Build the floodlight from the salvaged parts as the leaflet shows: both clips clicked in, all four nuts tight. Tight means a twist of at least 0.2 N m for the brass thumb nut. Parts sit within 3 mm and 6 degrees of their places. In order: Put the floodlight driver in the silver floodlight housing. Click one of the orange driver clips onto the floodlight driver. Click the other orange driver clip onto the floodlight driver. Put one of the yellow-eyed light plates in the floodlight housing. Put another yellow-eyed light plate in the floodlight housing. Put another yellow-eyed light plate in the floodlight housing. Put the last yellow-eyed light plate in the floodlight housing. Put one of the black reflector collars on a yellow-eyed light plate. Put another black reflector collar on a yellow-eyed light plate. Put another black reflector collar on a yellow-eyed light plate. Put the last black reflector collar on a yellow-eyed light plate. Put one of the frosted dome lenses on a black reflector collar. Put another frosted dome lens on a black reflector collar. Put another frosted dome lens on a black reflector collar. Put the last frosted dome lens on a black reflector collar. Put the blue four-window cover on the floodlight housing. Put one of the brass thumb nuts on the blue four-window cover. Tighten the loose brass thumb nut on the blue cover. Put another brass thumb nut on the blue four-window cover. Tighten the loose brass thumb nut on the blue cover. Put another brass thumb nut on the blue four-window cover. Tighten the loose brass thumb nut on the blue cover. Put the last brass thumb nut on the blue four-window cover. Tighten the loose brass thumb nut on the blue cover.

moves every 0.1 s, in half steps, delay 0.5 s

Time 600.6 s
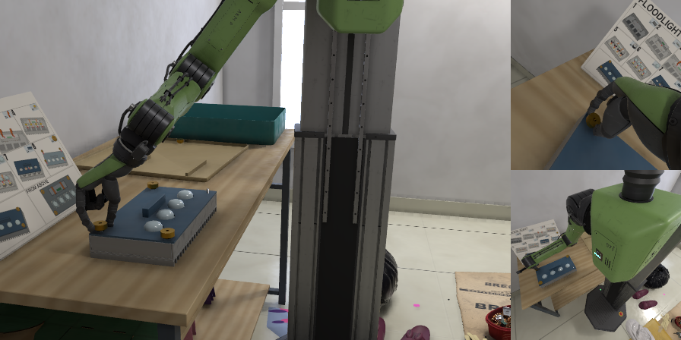C516 R427597488501600499400501503006t504532624i525562625m507545570r490541562e464535560

Rt503498499i499504500
Rt502496500i499505500
Rt499497500i501504500
Rt492499500i507502500
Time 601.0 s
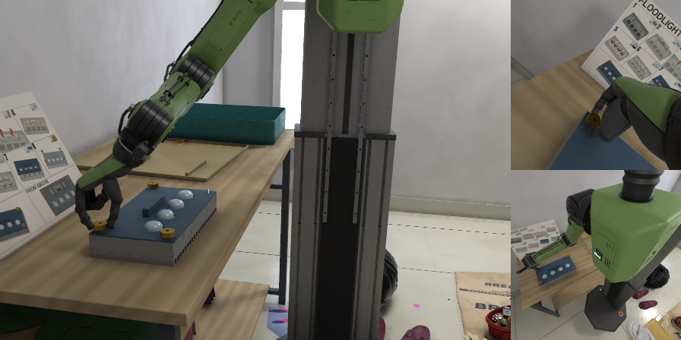C516 R427597488501600499400501503011t513528624i516564625m507545570r490541562e464535560

Rt485503500i513497500
Rt483507500i515493500
Rt489508500i510492500
Rt498509500i502491499
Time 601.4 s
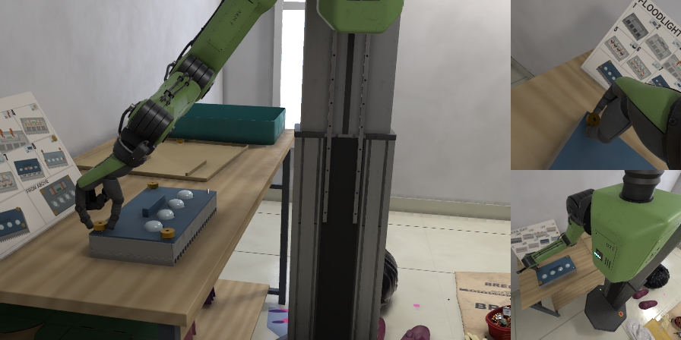C516 R427597488501600499400501503016t517525624i515569625m507545570r490541562e464535560

Rt506510499i496490498
Rt508510499i494490497
Rt508506499i495494498
Rt508505500
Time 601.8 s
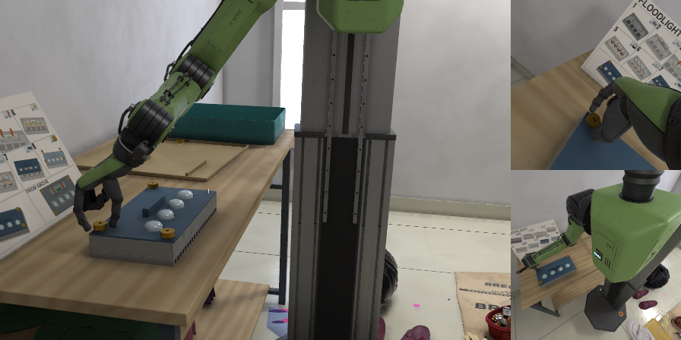C516 R427597488501600499400501503012t500528624i530565626m507545570r490541562e464535560

Rt510504499i495495498
Rt510505498i494495497
Rt511505498i493495497
Rt511506497i493494497
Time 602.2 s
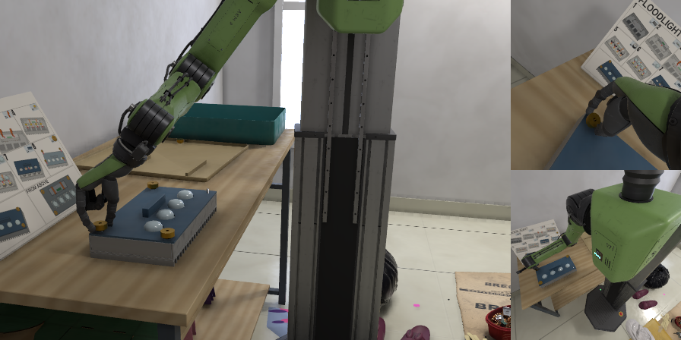C516 R427597488501600499400501503001t501535624i529559625m507545570r490541562e464535560

Rt511508498i493493498
Rt510509497
Rt509510497
Rt504499500i499502500
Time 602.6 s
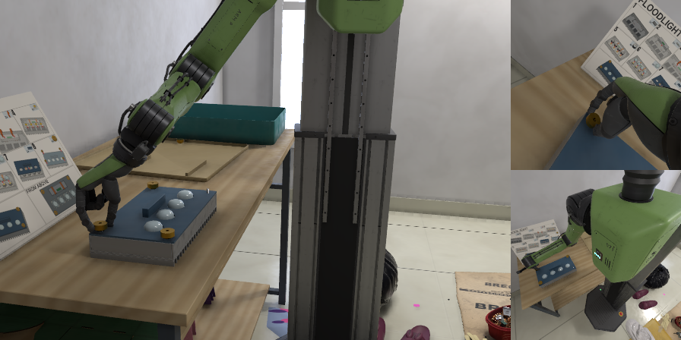C516 R427597488501600499400501503007t505532624i525562625m507545570r490541562e464535560

R501500498t502496500i499505500
Ri499505500
Rt495498500i504503500
Rt488501500i511499500
